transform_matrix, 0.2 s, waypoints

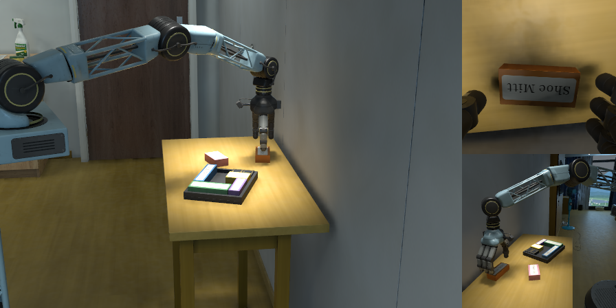R 965 219 76, 0 0 -100, 47 88 0, 122, tips 0 -74 176, 30 72 178, 0 71 178, -30 71 178. Camera -148 -1823 780, 41 86 -31, 90 -43 0
matrix: -0.882 0.470 0.005 0.965 0.470 0.882 -0.005 0.219 -0.007 -0.002 -1.000 0.076; gripper: 0.122; thumb: 0.000 -0.074 0.176; index: 0.030 0.072 0.178; middle: 0.000 0.071 0.178; ring: -0.030 0.071 0.178

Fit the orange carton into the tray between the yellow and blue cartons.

matrix: -0.876 0.481 0.004 0.964 0.481 0.876 -0.007 0.220 -0.007 -0.004 -1.000 0.059; gripper: 0.123; thumb: 0.000 -0.075 0.176; index: 0.030 0.072 0.179; middle: 0.000 0.072 0.178; ring: -0.030 0.072 0.178
